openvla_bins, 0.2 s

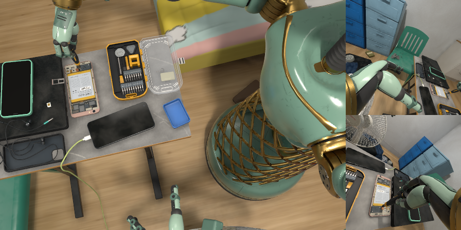R -244 -157 824, -8 37 93, -36 86 -37, 5, tips 12 31 104, 20 49 105, 5 48 105. L -35 165 619, -38 -64 67, 78 -61 -14, 81, tips 13 10 103, 18 -89 104, 3 -89 105. Camera 853, 0 -30 -95

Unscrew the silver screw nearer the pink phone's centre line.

128 127 124 128 130 133 0 128 128 128 128 128 128 128 128 128 127 128 128 128 128 128 255 128 128 128 128 128 128 128 128 128
